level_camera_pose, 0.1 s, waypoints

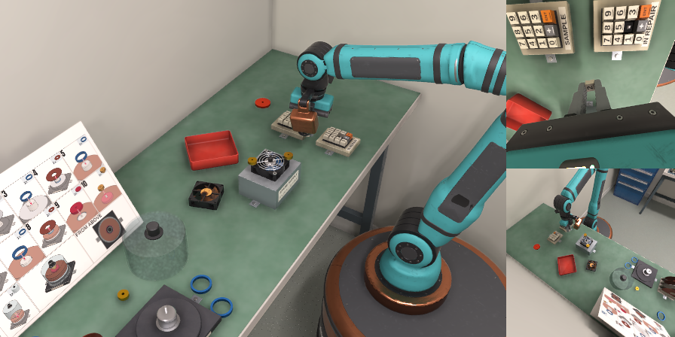R 152 929 1261, -5 100 1, 93 5 -37, 16. Base. Camera 1817, 0 65 76, 100 1 0
R538732565495600501593505463016 B500500500

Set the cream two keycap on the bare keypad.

R561736573496600502584504447011
